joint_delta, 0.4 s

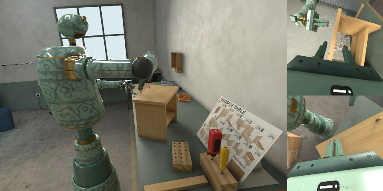R joints 91 40 -88 107 137 -92 151, 390 -92 1150, -21 36 -91, 86 51 0, 6. L joints 15 43 -34 105 146 -52 14, 397 87 1090, 18 -98 0, 0 0 -100, 50. Torso joints 459. Base. Camera 73 -1051 1443, 31 89 -32, 93 -35 -7

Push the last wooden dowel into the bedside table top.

R480494496504470522496494 B500500500
